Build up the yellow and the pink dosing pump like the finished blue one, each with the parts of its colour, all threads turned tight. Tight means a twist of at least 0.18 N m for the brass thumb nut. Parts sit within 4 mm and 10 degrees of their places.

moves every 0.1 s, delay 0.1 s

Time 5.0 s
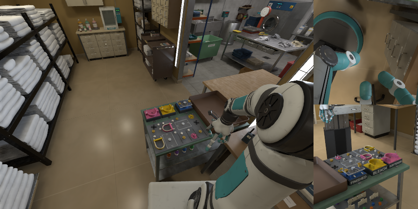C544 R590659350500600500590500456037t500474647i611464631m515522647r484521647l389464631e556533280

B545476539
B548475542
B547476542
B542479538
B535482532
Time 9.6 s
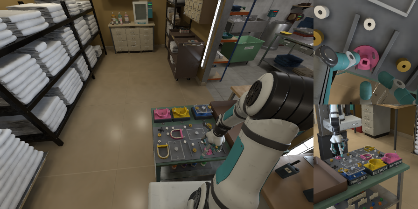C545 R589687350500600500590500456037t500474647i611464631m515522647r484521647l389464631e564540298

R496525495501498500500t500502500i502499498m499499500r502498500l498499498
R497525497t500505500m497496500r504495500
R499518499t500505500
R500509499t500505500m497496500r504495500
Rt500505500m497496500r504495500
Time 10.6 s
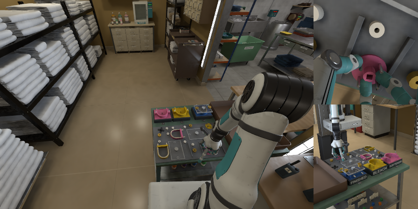C545 R588698348500600501591500458024t500480647i610465632m513517647r488515647l390465632e568545305

Ri493502505r505494497l507502505
R500498499i494502504l506502504
R500492499i495501503l505501503
R498485501i494502504l506502504
R491483509i493502504l507502504
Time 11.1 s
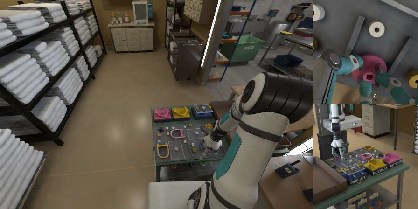C545 R588696348500600501591501458024t500480646i600468639m513517647r488515647l400468639e567544304

R482485518500501500500
R474488527500502500500
R468489532500503500500i496501502l504501502
R465489534500503500500
R465489535500504500500
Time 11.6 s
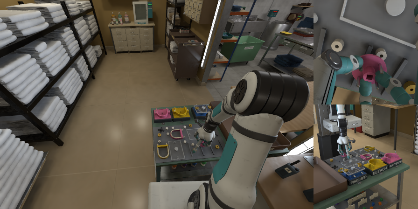C545 R574688362500600500589500455024t500480646i592470644m513517647r488515647l408470644e558543305

R465488535501504501500i497501501m495495497r506495497l503501501
R465488535501504501500
R466489534501504500500
R466489535501504500500
R466488535501505501500
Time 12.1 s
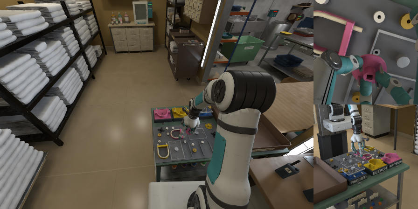C545 R555682382501600501585500448024t500480646i589471645m513517647r489515647l411471645e550546312

R466488535501505501500
R466489535500504501500
R466489535500504500500
R466488535501504500500
R466488534501504501500
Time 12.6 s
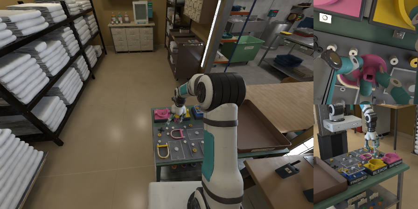C545 R535676402501600501580500441024t500480646i589471645m513517647r489515647l411471645e542553321

R466489534501504501500
R466491534501503500500
R469496532501502500500
R474503527501502500500
R483514518
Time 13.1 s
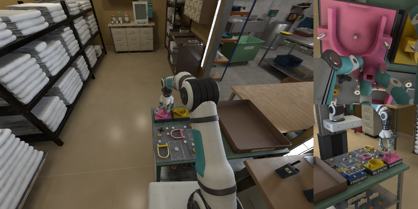C545 R516673421501600502577500436024t500480646i589471645m513517647r489515647l411471645e534566331

R490521510
R495521505
R498517502
R500509501
hold
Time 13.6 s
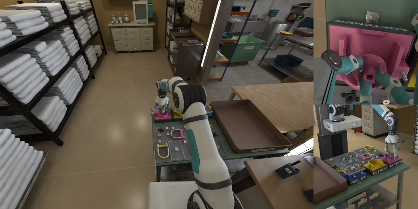C545 R511683425501600502576500435024t500480646i589471645m513517647r489515647l411471645e531573336

hold
hold
hold
Rt500506497m494495496r506495495
R502498498
hold
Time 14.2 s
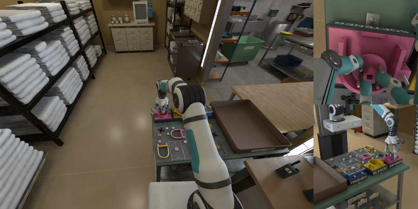C545 R511683425501600502576501435024t500480646i589471645m512517646r489515647l411471645e531573336

hold
hold
R501501498500499501500
R501503497
R501504497
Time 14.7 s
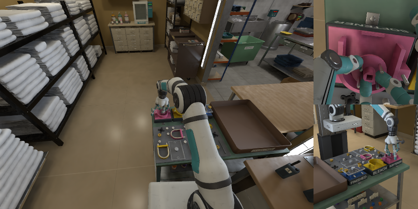C545 R511684425500600502577501436024t500480646i589471645m512517646r489515646l411471645e532573336

R501504498
R501502499
R501500499
hold
hold
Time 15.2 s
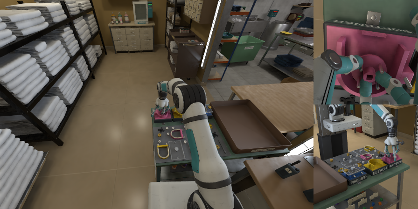C545 R511685425500600502577501436024t500480646i589471645m512517646r489515646l411471645e532573336

R501503499t500507497r506496498
R501507499
R501508499
R501505499
R501502499
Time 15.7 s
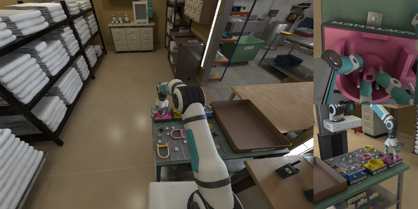C545 R511689425500600502577501436024t500480646i589471645m512517646r489516647l411471645e531575337

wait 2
Rt500503498m497498498r503497498
Rt500501500m499500500r500500501
Rt500499500m500501500r500501500
Rm501501500r500501500
Rt500499500m501501500
Rt500499500m501502500r499502500
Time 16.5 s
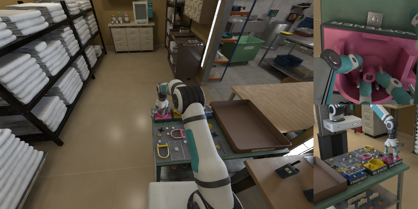C545 R511689425500600502577501436026t500479647i589471645m513518646r488516647l411471645e531575337

Rt500496499m503504500r498504499
Rm503505500r497505499
Rt500498500m504505501r497505500
Rm504506501r496506501
R503493498t500503501i524492484m503504502r497503502l476492484
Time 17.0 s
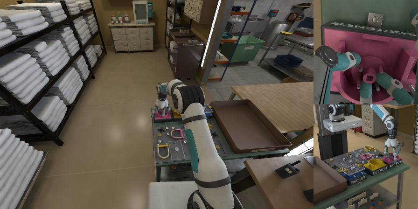C545 R511689425500600502577501436030t500475646i589471645m513519645r488517645l411471645e531575337

R503481497t500501499m502502501r498502501
R507476494t500504498i516495489m499497500r502497500l484495489
R514479488t500506497i497501502m496493498r505494498l503501502
R523488480499501500500t500499501i503499497m501500501r500500501l497499497
R531496473499503500500t500500502m500500501r500500501
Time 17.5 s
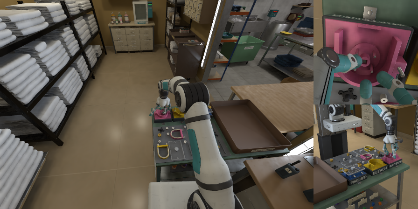C545 R516680421500600502577501436024t500480644i607465634m513517645r489516645l393465634e535566332

R537501468500504501500t500498501m501502501l495499496
R539501466500504501500t500503499i500500501m498497499r502497499l500500501
R540501465499505500500t500501500i501500499m499499500r499500500l499500499
R539502465499505499500t500501500i500500501r501499500l501500500
R539502466499505500500t500504498i498501501m498498498r502497498l501500501
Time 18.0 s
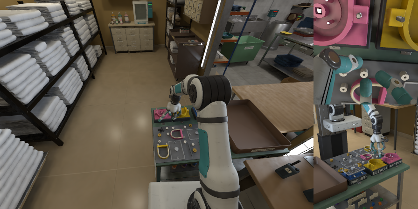C545 R536681404500600501571501430025t500480646i611464631m513517646r488516646l389464631e544554322

R539502466499505500500t500499500i502500498m501501500r500501500l497499497
R540502465499505500500t500498501m500500501r499502501
R540501465499505500500i502499498
R539501466499506500500l496499496
R539502466500505499500
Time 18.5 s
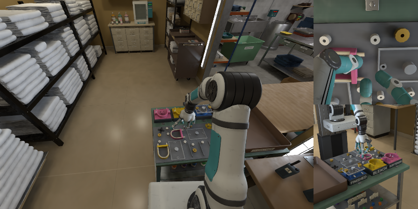C545 R558682385499600500564501423026t500479646i612464629m513518647r488517647l390464632e553547312

R539502466500504499500
R539502466499504500500
R536504468499504500500
R531507472
R523511479500501499500
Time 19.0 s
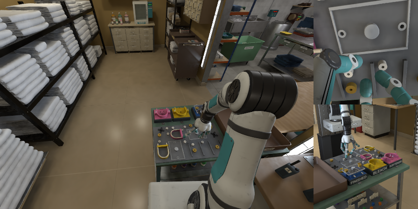C545 R577684369499600500558501418026t500479646i612463629m513517647r488517647l389464631e560543306

R513515488
R505513495
R502506498
R500500499500500500500
hold
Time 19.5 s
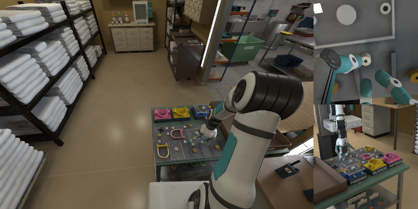C545 R584690363500600500557500418026t500479646i612463629m513517647r488517647l389464631e564545307

R500499499
hold
hold
R500500499
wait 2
R500499499
hold
R500501499
R500510499
R500518499t500501500m499499500r501498500l498499498
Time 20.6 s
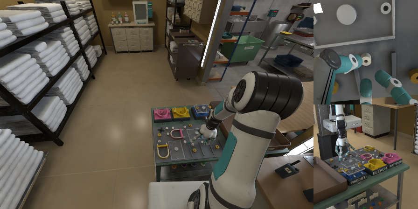C545 R583691363500600500557500418026t500479646i612463629m513517647r488517647l389464631e564546309

R500518500t500504500m497496500r503496500
R500513500r503495500
R500506499t500505500m497496500r503495500
Rt500504500m497496500r503495500
Rt500504500m497496500r504495500
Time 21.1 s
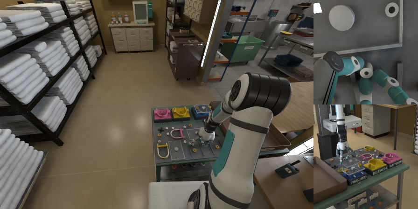C545 R583699363499600500557500418016t500484646i612463629m510513647r491512647l389464630e566549313

Rt500501500m499499499r501499499
Rt500502499i498501502m499499499r502498498l500500499
Rm499499498r501499498l501500500
Ri497501503l501500501
Ri497501503l499500499
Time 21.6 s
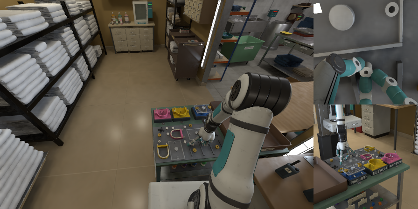C545 R583699363500600500557500418014t500484647i611464630m509513647r492511647l392465633e566549313

R500498499
R500491500
R497483502
R487482509500498500500
R476483518500496500500i499500501m499499500
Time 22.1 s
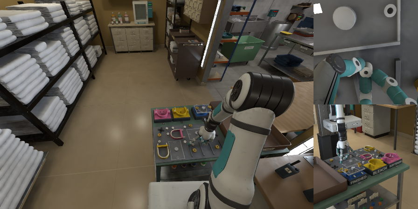C545 R582694364500600500557500418014t500484647i609465633m509513646r492511647l393465635e563546310

R467485525500493500500
R461485530500491501500
R459484532500489501500
R459484532501488501500i501500499
R459485531501487501500
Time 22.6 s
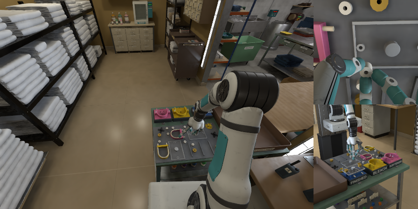C545 R564686378500600500568500427014t500485647i608465634m510513647r492511647l393465635e555547312

R460485531500487501500
R460485532501487501500i499500501
R459485532501486501500
R459484531501487501500
R460484531501488501500i501500499
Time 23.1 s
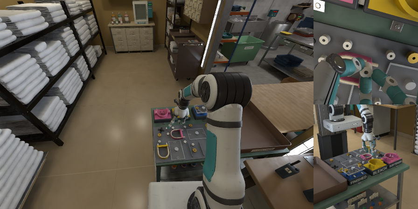C545 R538677398499600500586501449014t500485647i608465634m510513647r492511647l393465635e544551319

R460484532500488501500
R461486532500489501500
R463491530501492501500i499500500
R467498526501494501500
R476510518501496500500
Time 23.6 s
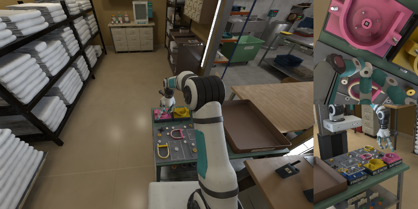C545 R516671415498600500594502467014t500485647i608465633m510513647r492511647l393465635e535561328

R486521511
R493522505
R497518502500500501500
R500509500
R501503499
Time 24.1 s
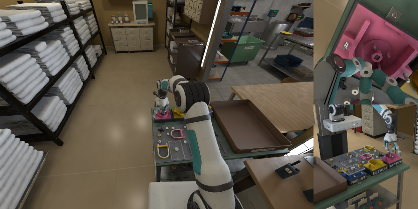C545 R510681420498600500595502469014t500485647i607465633m510513647r492511647l393465635e532569333

R501499499
hold
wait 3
R502498499
hold
hold
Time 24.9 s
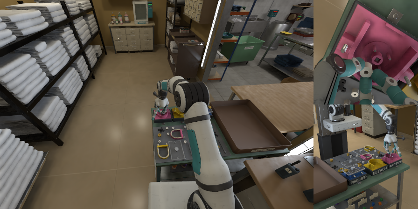C545 R510681420498600500595502469014t500485647i607465633m510513647r492511647l393465635e532569333

hold
R501501498502500500500
R500503498503500500500
R500504498
R501505499
hold
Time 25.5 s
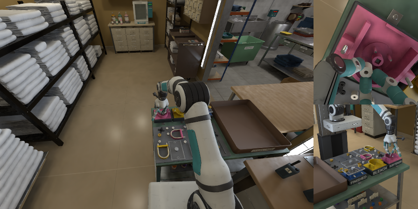C545 R510683420498600503595503469014t500485647i607465633m510513647r492511647l393465635e532568333

hold
hold
hold
R501502499
R501505499l498499498
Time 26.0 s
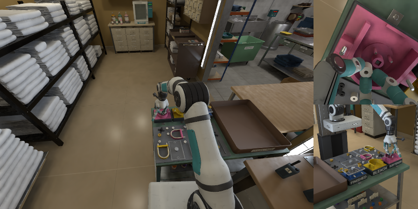C545 R510683420498600503595503469014t500485647i607465633m510513647r492511647l393465635e532569333

Rt500501500m500499500r500499500l499500499
Rt500499500m500501500r500501500l499500500
hold
Rt500499500m501501500r499501500
R501499499t500499500m501501500r499501500l500499500
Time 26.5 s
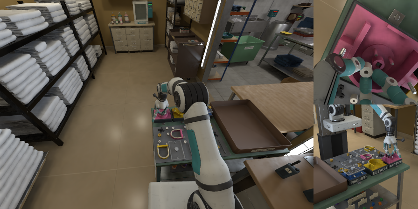C545 R510685420498600503595503469016t500483647i607465633m510514647r491512647l394466635e532569333

Rt500497500m502503500r498503500l502500502
Rt500497500i503499498r497504500l497499498
Ri504499497l495499496
Ri504499497r499502500l495499495
R501497499
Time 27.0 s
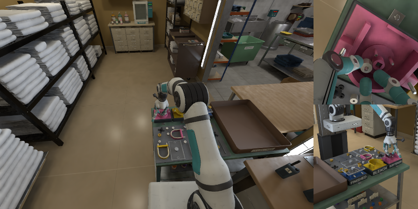C545 R510685420498600503595503469023t500481647i610464632m512516647r489516647l392465633e532569333

R502488497t500498500m501502500r499501500l497499498
R505480494500499500500i501500499m501501500
R513485486500495500500l498499499
R521495476500490500500
R529501467500483500500
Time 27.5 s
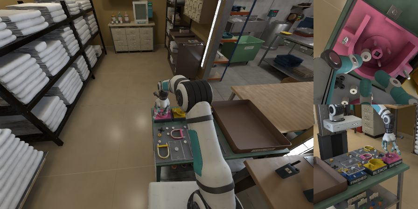C545 R514679416498600503597503475026t500479647i612464629m512517647r487517647l387463629e535562328

R534503462500478500500
R537504459499474499500
R537505459499471499500
R536505459499470499500
R537505459499469499500
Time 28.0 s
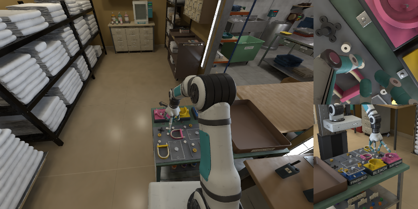C545 R532682395497600501598502522026t500479647i613464629m513517647r487517647l387463629e543550317

R537505459500468499500
R537504459500469499500
R536504459500471498500
R536505460500474498500
R535505461500478499500
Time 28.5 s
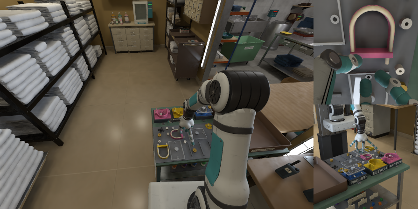C545 R553685372499600501570500572026t500479647i613464629m513517647r487517647l387463629e551543307

R531506465499482499500
R523509474499489499500
R514510484
R506507492500499500500
hold
